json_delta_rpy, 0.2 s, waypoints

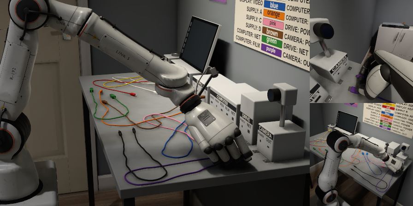R 687 -192 808, 54 7 -84, 11 -99 -1, 0, tips 24 51 155, 27 79 157, 9 62 92, -14 58 82, -31 59 74. Base. Camera 200 -1203 1327, 22 92 -31, 97 -24 -1

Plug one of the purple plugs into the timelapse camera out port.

{"arm": {"position": {"x": -55.3, "y": 23.2, "z": 36.1}, "rotation": {"roll": -1.0, "pitch": 4.2, "yaw": 0.0}, "thumb": {"thumb_x": 3.3, "thumb_y": 22.6, "thumb_z": -12.3}, "index": {"index_x": 3.2, "index_y": -21.1, "index_z": -13.3}, "middle": {"middle_x": 0.0, "middle_y": 1.0, "middle_z": -3.0}, "ring": {"ring_x": 0.0, "ring_y": 2.0, "ring_z": -2.0}, "little": {"little_x": 0.3, "little_y": 0.3, "little_z": -1.2}}, "base": {"forward": 0.0, "left": -0.6, "turn_left": 0.0}}
